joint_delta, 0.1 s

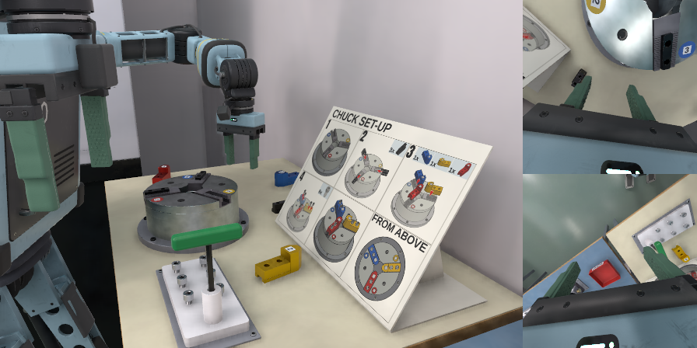R joints 4 113 16 125 -66 85 -142, 312 -388 300, 0 0 -100, 0 100 0, 110. L joints 104 46 -105 109 -91 77 -62, 427 217 131, 0 -1 -100, -82 57 0, 61. Torso joints 509. Base. Camera 489 -750 413, -2 95 -31, 100 1 -2

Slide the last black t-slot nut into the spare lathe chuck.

R497500500499500498499500 L454449491360492463272500 B500500500
